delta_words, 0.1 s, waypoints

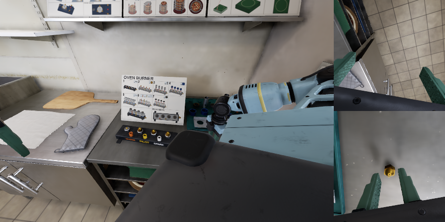R 243 498 437, 0 100 0, 27 0 -96, 31. L -314 197 94, 0 100 0, -57 0 -82, 110. Base. Head -55 36. Camera 537, 0 59 81, 100 0 0

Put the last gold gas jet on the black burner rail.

R left 1 down 8 cw 19 L up 1 B500500500 E505500
